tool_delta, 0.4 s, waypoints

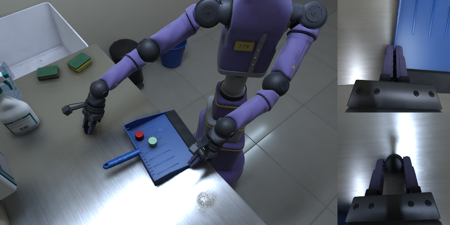R -306 824 524, -38 87 -32, -64 0 77, 29. L 80 820 380, -54 78 -31, -50 0 87, 3. Camera 843, 0 81 59, 100 0 0

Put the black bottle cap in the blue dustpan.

R499500499500500500471 L500500500500500500497
